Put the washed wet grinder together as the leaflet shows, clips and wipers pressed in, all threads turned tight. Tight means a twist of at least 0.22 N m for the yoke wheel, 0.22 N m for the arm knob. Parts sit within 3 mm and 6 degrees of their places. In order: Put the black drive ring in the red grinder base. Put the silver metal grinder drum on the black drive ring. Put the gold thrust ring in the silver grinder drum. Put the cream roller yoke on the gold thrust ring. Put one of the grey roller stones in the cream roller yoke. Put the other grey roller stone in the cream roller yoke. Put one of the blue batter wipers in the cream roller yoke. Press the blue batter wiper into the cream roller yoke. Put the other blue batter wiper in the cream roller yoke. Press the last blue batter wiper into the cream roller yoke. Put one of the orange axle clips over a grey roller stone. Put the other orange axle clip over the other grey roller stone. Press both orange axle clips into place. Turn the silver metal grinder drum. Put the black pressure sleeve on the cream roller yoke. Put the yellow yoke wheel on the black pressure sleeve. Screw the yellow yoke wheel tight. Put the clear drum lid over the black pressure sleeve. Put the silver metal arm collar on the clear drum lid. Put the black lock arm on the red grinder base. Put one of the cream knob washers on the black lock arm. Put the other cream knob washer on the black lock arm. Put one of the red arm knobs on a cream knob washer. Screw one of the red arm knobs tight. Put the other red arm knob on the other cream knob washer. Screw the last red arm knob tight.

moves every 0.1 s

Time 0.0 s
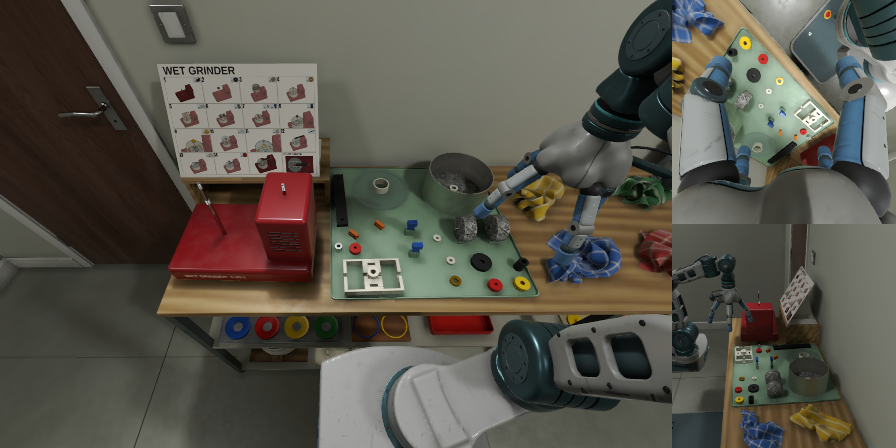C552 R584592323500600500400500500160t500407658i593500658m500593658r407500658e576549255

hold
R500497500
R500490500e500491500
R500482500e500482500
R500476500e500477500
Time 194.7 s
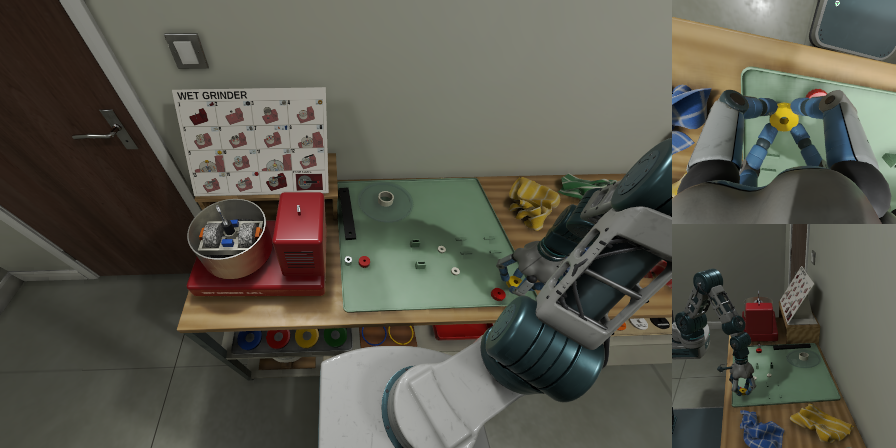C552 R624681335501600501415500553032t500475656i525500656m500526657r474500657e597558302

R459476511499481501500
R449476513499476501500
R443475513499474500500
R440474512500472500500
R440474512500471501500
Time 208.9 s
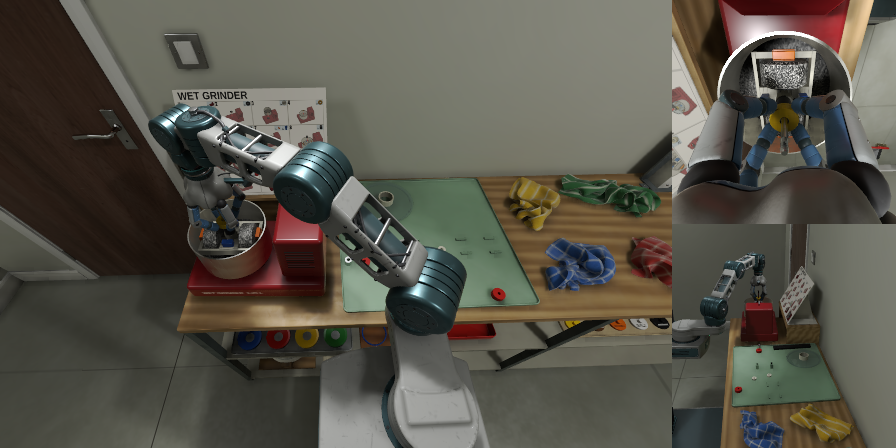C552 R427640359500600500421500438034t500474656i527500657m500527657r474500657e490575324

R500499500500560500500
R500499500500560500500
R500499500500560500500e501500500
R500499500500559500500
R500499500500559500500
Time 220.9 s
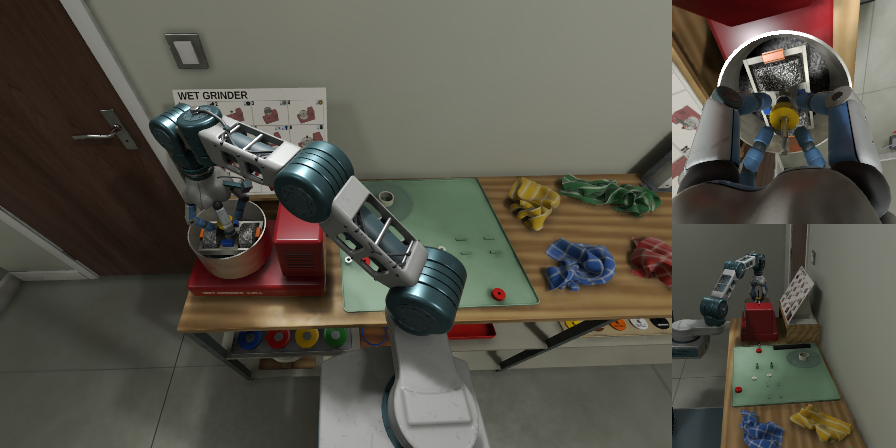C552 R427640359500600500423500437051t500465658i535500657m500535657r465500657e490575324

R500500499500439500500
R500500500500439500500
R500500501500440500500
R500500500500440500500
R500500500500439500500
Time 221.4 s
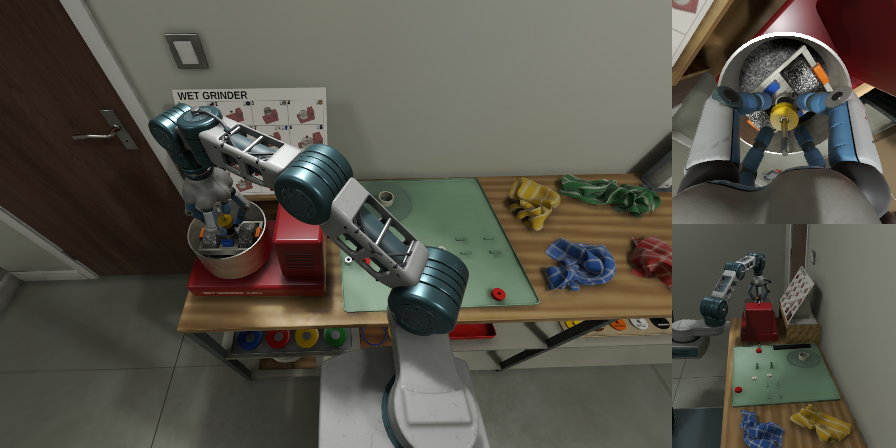C552 R427640359500600500521500402051t500465658i535500657m500535657r465500657e490577324

R501500500500439500500
R500500500500444501500t500506500i494500500m500495500r506500500e503506502
R500500500500465501500t500501500i498500500m500499500r502500500
R501500500500488500500t500505498i492500498m500493498r507500498
R500499499500501500500t500505500i495500500m500496501r505500500
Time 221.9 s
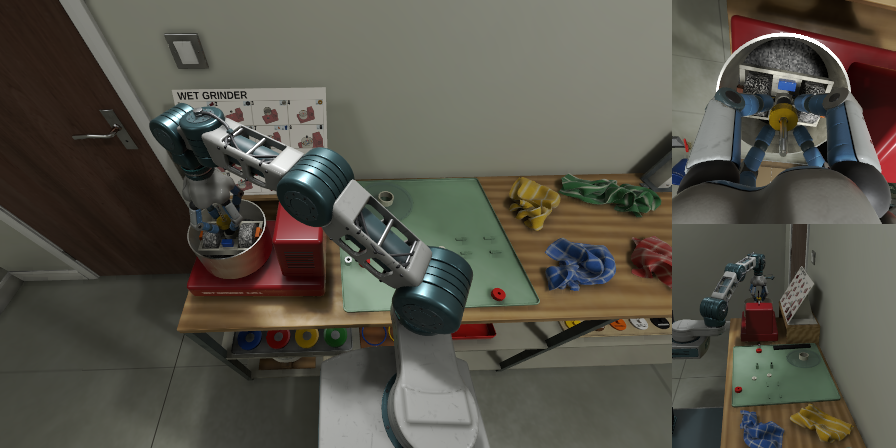C552 R427640359500600500582500443045t500468657i531500657m500532657r468500657e490579325

R499499499500503500500t500504501m500497501
R500500500500503500500t500503501i497500501m500498501r503500501
R500500500500506500500t500504500i502500500m500496500r504500500
R500500500500522500500t500504498i495500498m500495498r504500498
R500500500500539500500t500507497i488500495m500490496r510500496
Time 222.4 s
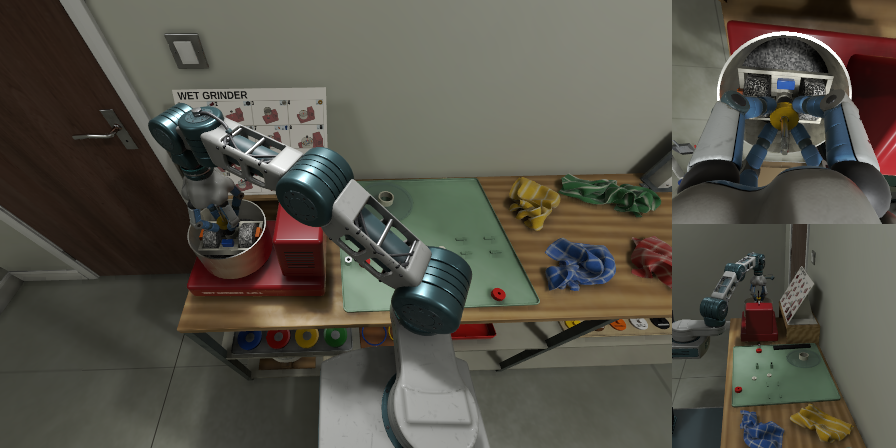C552 R427640359500600500572500431036t500473658i528500657m500528657r473500657e490578324

R501500500500550500500t500510496i483500493m500486494r514500494
R501500500500555500500t500510495i483500492m500485493r515500493
R500500500500558500500i484500493
R500499500500559500500
R500499500500559500500
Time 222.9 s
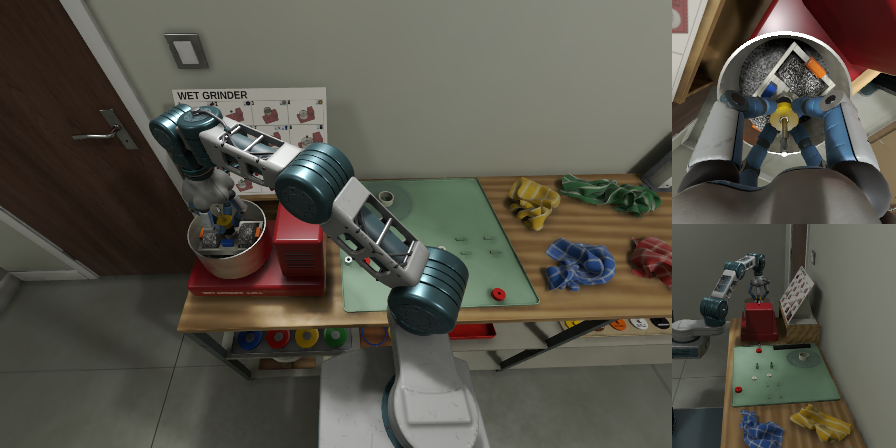C552 R427640359500600500482500402033t500474656i526500657m500526657r474500657e490576324

R500499500500559500500
R500499500500559500500e499500500
R500499500500559500500
R500499500500559500500
R500499500500559500500
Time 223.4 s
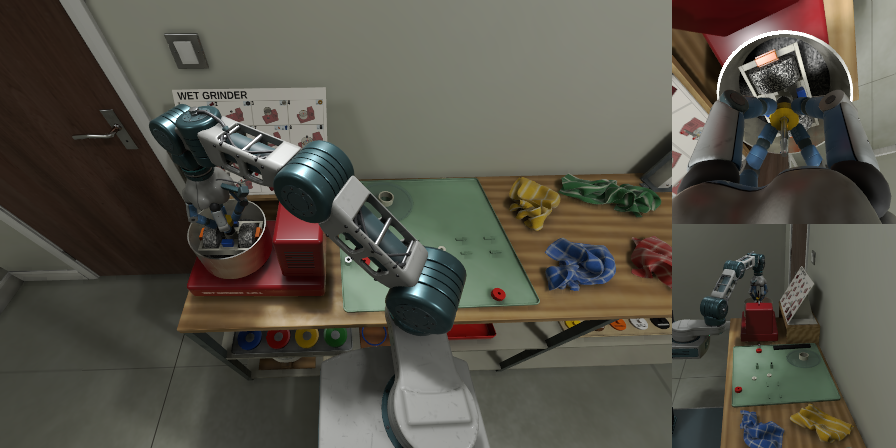C552 R427640359500600500405500468033t500474656i526500657m500526657r474500657e490575323

R500499500500559500500
R500499500500559500500
R500499500500559500500e500500500
R500499500500559500500
R500499500500560500500
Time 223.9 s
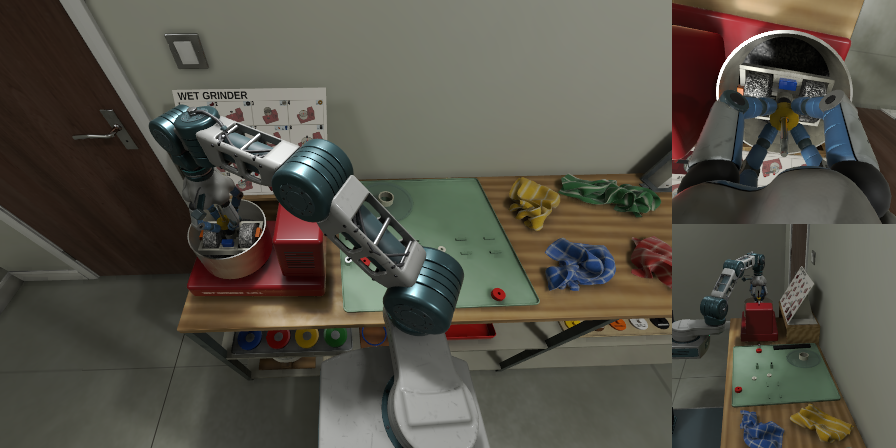C552 R427641359500600500426500567033t500474656i526500657m500526657r474500657e489574323

R500499500500560500500
R500499500500560501500
R500499500500560501500
R500499500500560500500e499499500
R500499500500560500500
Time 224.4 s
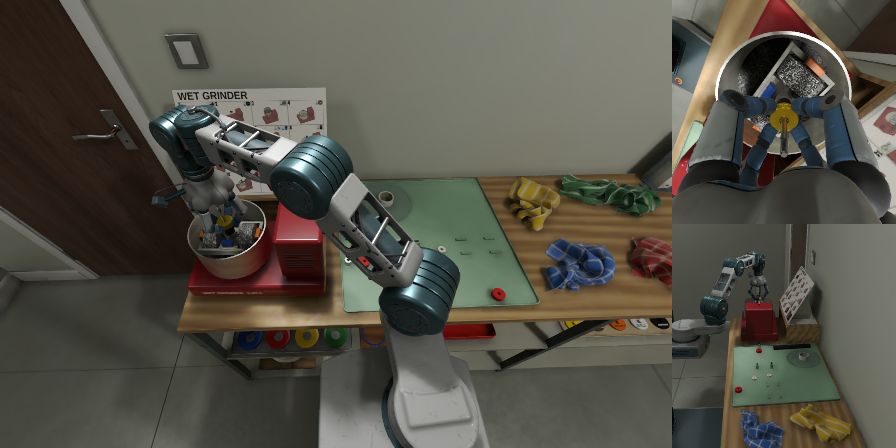C552 R427641358500600500522500597034t500474656i526500657m500527657r473500657e489572323

R501500500500546500500
R501500500500523500500t500509497r517500493
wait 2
R501500501500502500500t500508497i486500494m500485494r516500493
Rt500504499i493500498m500493498r508500497
Rt500499500i501500500m500501500r499500500
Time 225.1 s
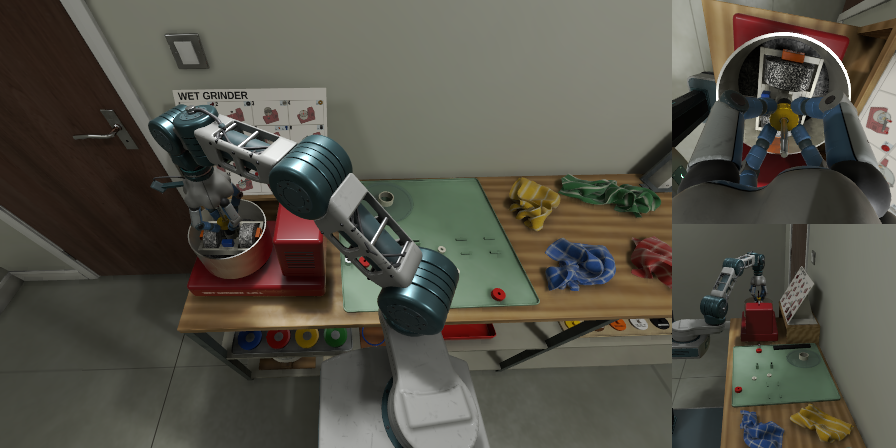C552 R427640359500600500558500581035t500474657i526500657m500528657r472500657e489572323

Rt500498500i502500500m500502500r498500500
Rt500496500i504500500m500504500r496500500
Rt500492500i509500500m500509500r492500500
Rt500490500i509500500m500507500
Rt500494500
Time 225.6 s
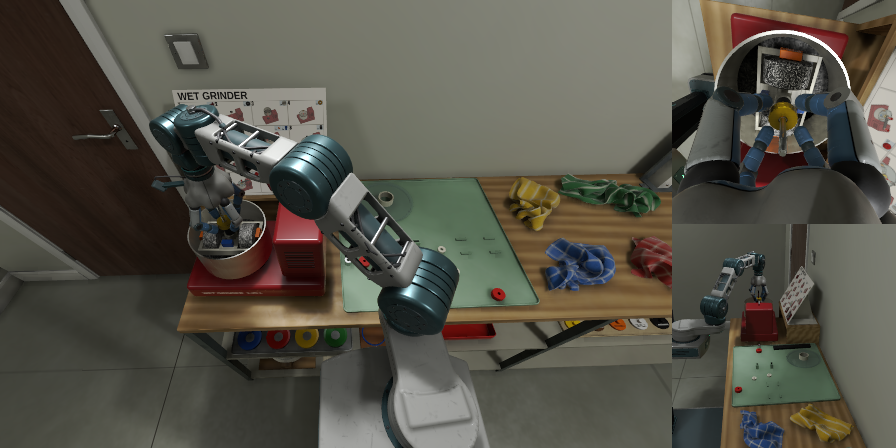C552 R427641359500600500560500580052t500465657i535500657m500536657r465500657e489572323

hold
R501495499t500492500i509500500m500509500r491500500
R502488499
R505477500500501500500
R509468500
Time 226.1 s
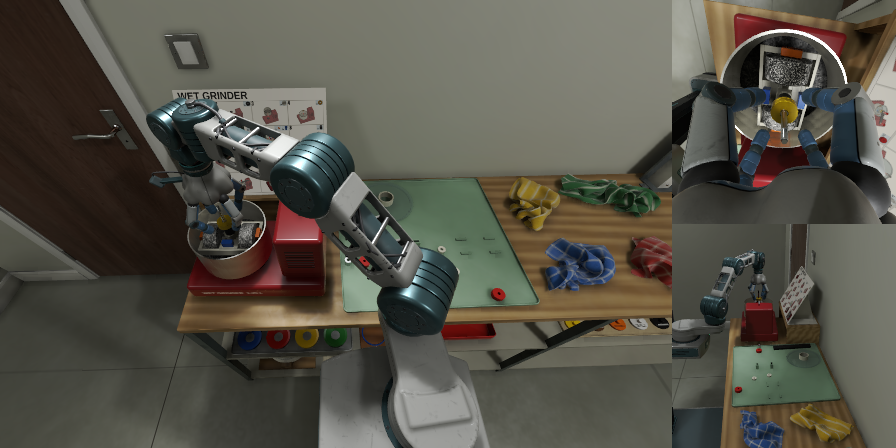C552 R428636359500600500560500580071t500455657i545500657m500544657r455500657e490570322

R515464500500502500500
R520467500500503500500
R527475502500504500500
R532483502500505500500
R543488504499507499500
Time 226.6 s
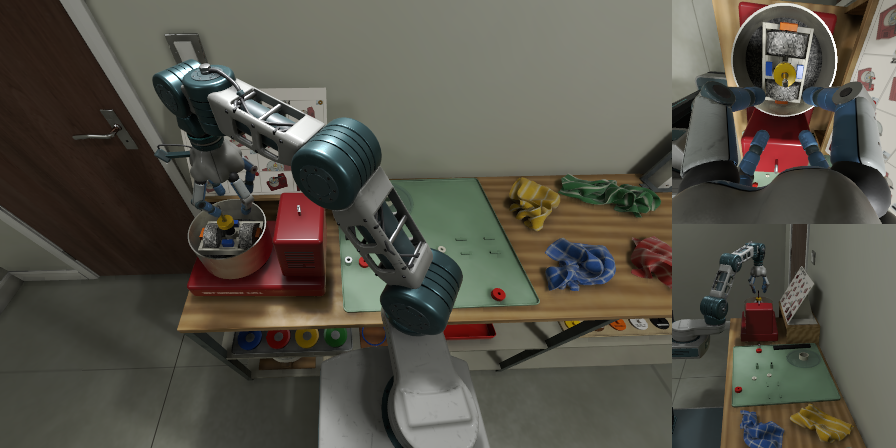C552 R439621359499600501565500576072t500454657i546500657m500545657r455500657e500563320

R552492507499509499500
R559494510499511500500
R561496512500512500500
R562499515500513500500
R560503518499513499500
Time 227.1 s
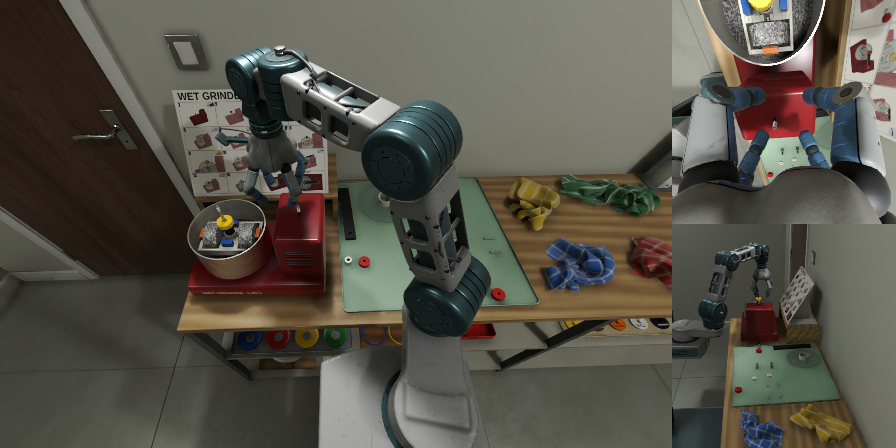C552 R469618364499600501578500562072t500454657i546500657m500545657r455500657e524555317

R559507522499514499500
R557511525500514500500
R555515526500514500500
R553518528500513500500
R548523529500512499500
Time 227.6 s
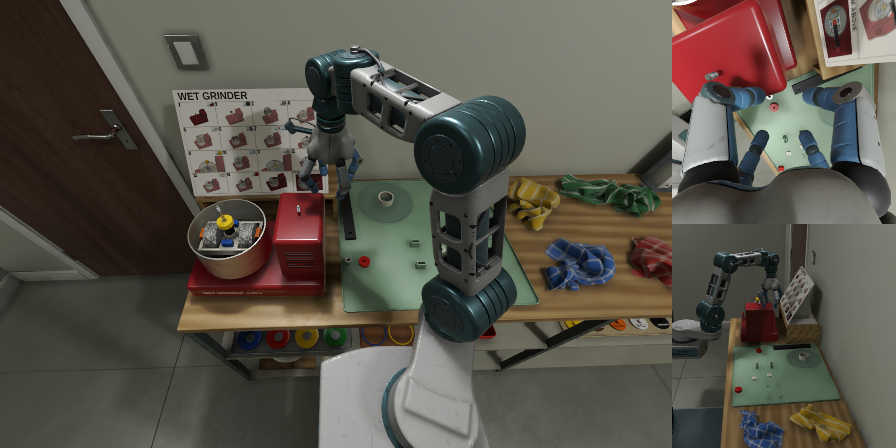C552 R498625377499600500591500541072t500454657i546500657m500545657r455500657e539554317

R543528528500510499500
R539533528500509500500
R537538529500508500500
R536542531501507500500
R535542532501506500500
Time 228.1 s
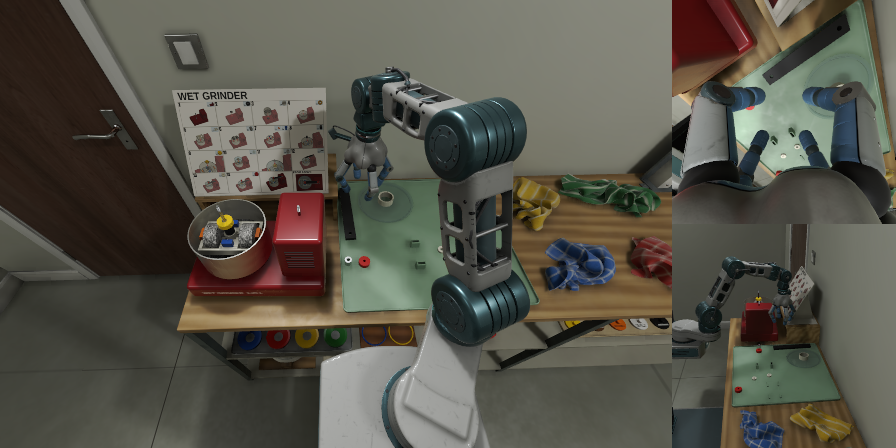C552 R519643392500600499597500526072t500454657i546500657m500545657r455500657e544559327

R534541534501506500500
R533541535501505500500
R531541536501504500500
R529540536501504500500
R526536534501504500500
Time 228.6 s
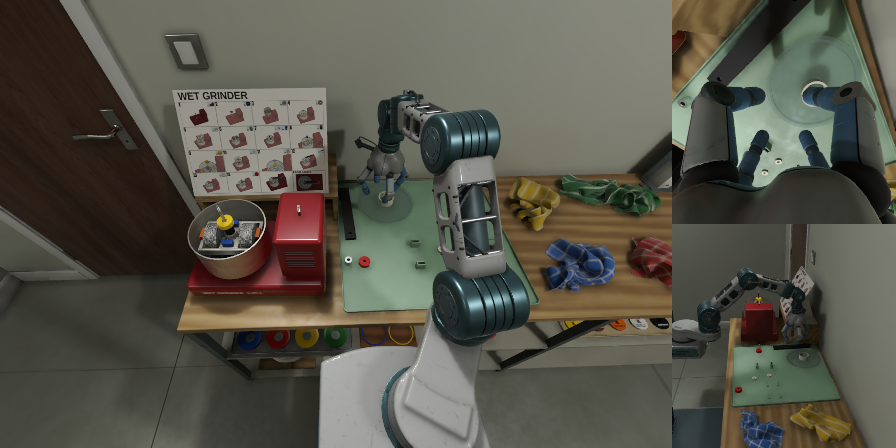C552 R537664410500600499599501517072t500454657i546500657m500545657r455500657e548573344

R521531530
R514522522502502499500
R508514515
R504507509
R502503505
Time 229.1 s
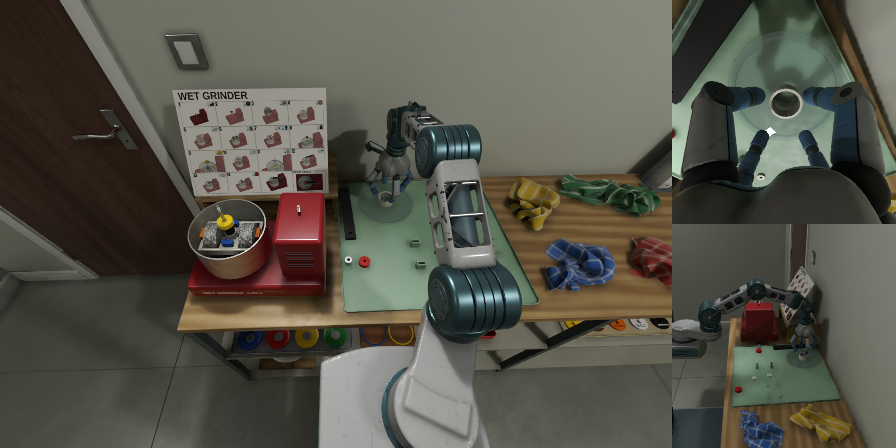C552 R544675420500600500599500513072t500454657i546500657m500545657r455500657e550584353

R500501502500500500500
hold
hold
hold
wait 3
R500501500
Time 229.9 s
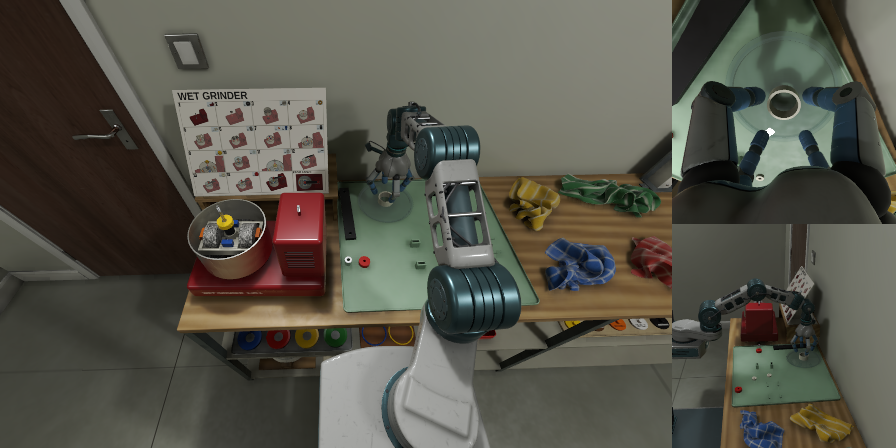C552 R544675421500600500599500513072t500454657i546500657m500545657r455500657e550585353

hold
hold
hold
R499508500
R498515501
R498519501
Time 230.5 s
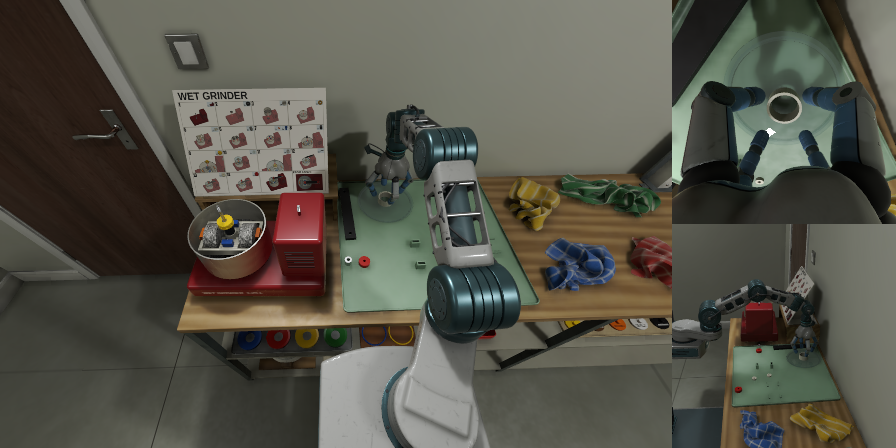C552 R544679421500600500599500513072t500454657i546500657m500545657r455500657e549586354

R500518501
R501515500
R501511500t500505500i494500500m500495500r506500500
R500507499t500511500i488500500m500489500r512500500
R500503500t500511500i488500500m500489500r512500500
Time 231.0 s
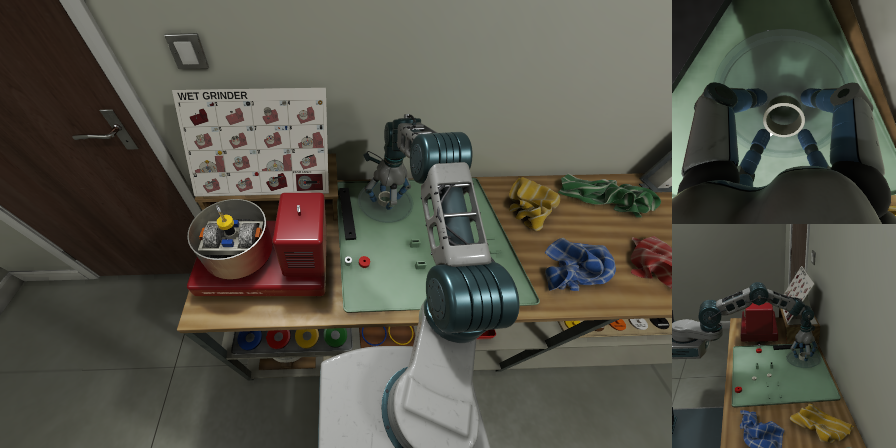C552 R544686421500600500599500513062t500460657i540500657m500541657r460500657e549590356

Rt500502500i496500499m500496499r504500499
R500500500t500509497i485500495m500485495r515500495
Rt500517493i474500488m500474489r527500488
Rt500522490i466500483m500467484r535500483
Rt500521491m500467484
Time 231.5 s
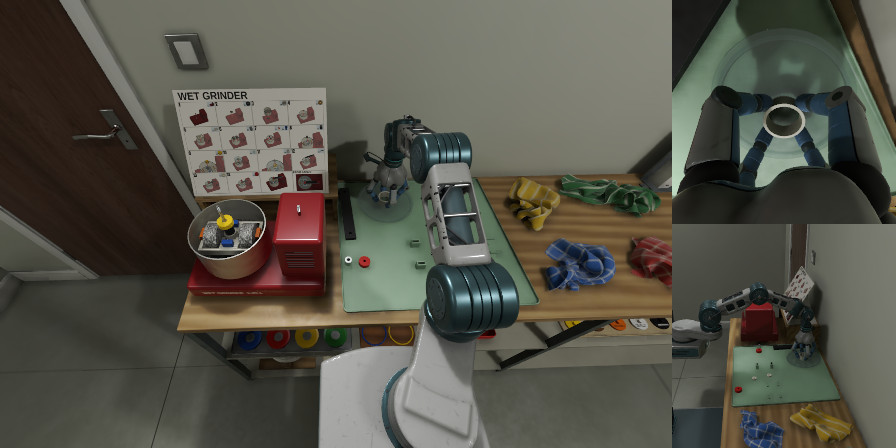C552 R544686421500600500599500513047t500467656i533500656m500533656r467500657e549590356

hold
Rt500520492
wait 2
R499492498e503497496
R498484495
R495473490
R492466484500498500500
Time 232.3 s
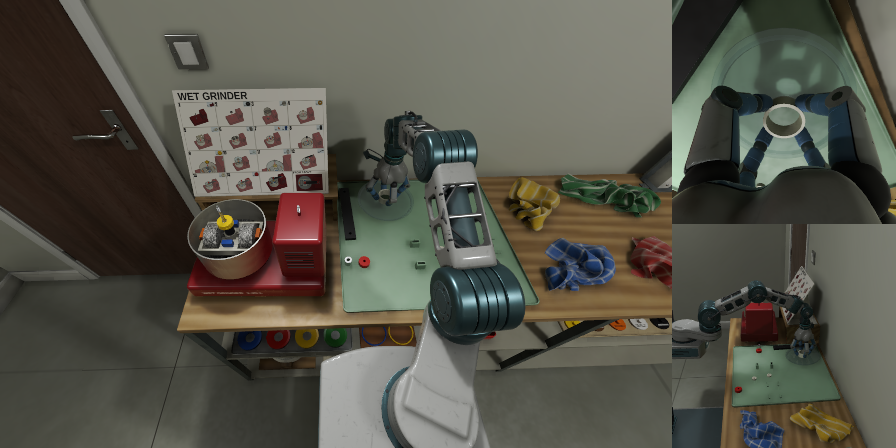C552 R543680419500600500599500513047t500467656i533500656m500533656r467500657e550586353

R487458476500497500500
R484454469500497500500
R480452465499497500500
R479451465499496500500
R478451466499495500500
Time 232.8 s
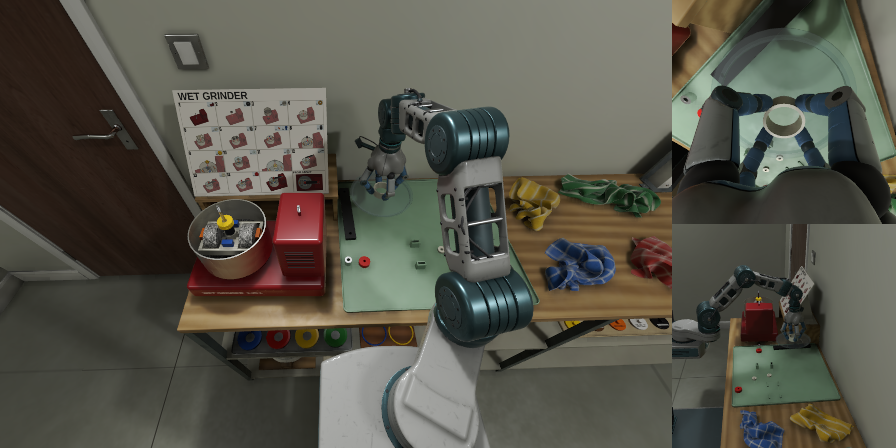C552 R534657404500600501598499519047t500467656i533500656m500533656r467500657e549566337

R477450467499495500500
R476450468499495500500
R475450469499494500500e499484471
R475453470499494500500
R474456472499494500500
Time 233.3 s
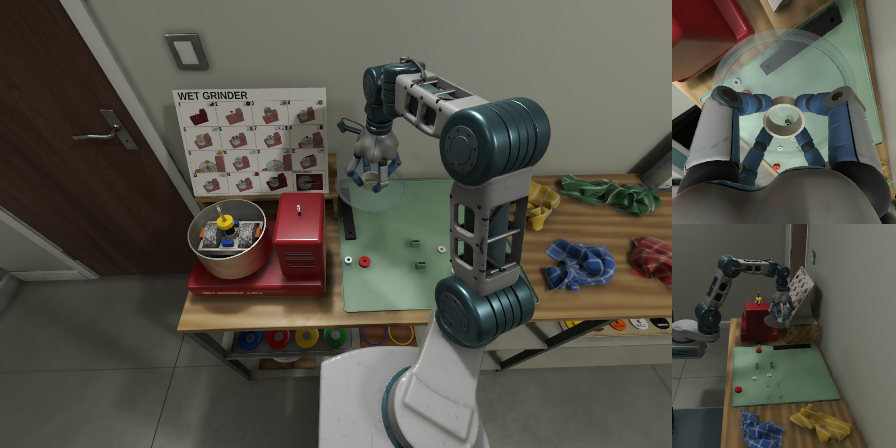C552 R522632387500600501596499529047t500467656i533500656m500533656r467500657e547555320

R469464471499492500500
R464471469499491500500
R459476467499489500500
R454479468499488500500
R449486470499486500500
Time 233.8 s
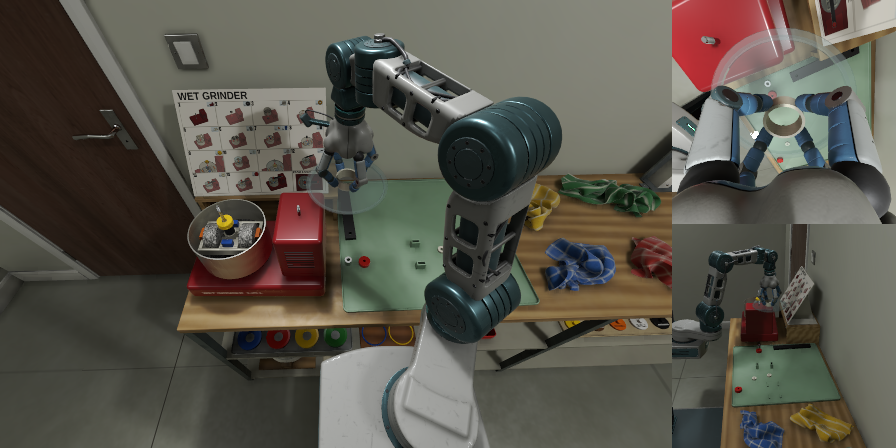C552 R503617371500600501590499545047t500467656i533500656m500533656r467500657e543551311

R446492472499486500500
R444497476499485500500
R441500479499485500500
R439501483500486500500
R439501487500486500500
